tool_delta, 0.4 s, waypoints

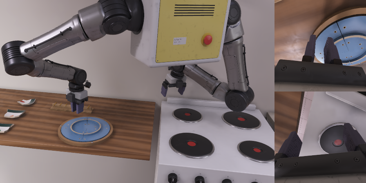R 215 564 1373, -11 98 18, 91 3 41, 94. L -259 616 1222, 0 100 0, 84 0 -55, 22. Base. Camera 678, 2 38 92, 100 -5 0

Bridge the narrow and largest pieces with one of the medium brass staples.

R500500500 L574430505501500454497 B500500500
